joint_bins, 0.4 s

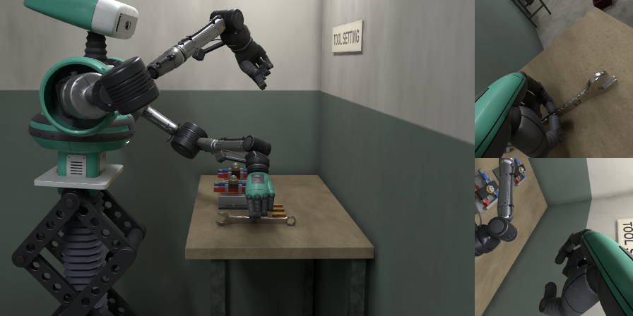R joints 104 61 -70 111 104 -66 -47, 486 -139 360, 57 -1 -82, 1 100 -1, 17, tips 17 24 106, 17 70 108, 7 43 74, -10 40 66, -22 39 59. L joints 56 4 -63 71 70 -65 -39, 456 -157 7, 0 -4 -100, 1 100 -4, 0, tips 18 -37 106, 19 -53 108, 6 -45 62, -11 -43 56, -22 -42 51. Torso joints 306. Base. Camera 374 -1639 442, 3 98 -17, 100 -3 0

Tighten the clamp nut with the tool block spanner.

128 128 128 128 128 128 129 46 128 128 128 128 128 128 128 128 128 128 128 128 128 128 128 149 115 110 114 118 105 148 0 128 128 128 128 128 128 128 128 128 128 128 128 128 128 128 128 128 128 128
